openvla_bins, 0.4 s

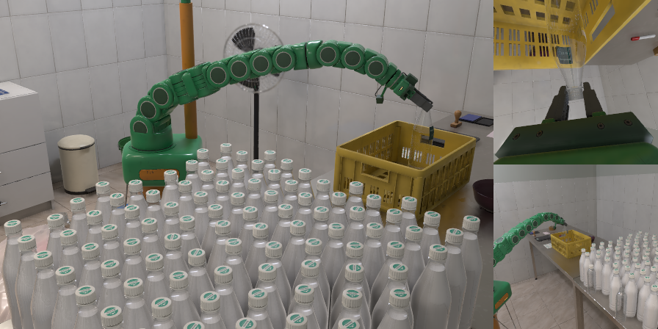R 601 -197 1760, 79 62 -3, 31 -36 88, 30. Camera 1606, 0 -93 -38

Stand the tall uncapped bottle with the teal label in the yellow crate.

129 132 130 128 128 128 77
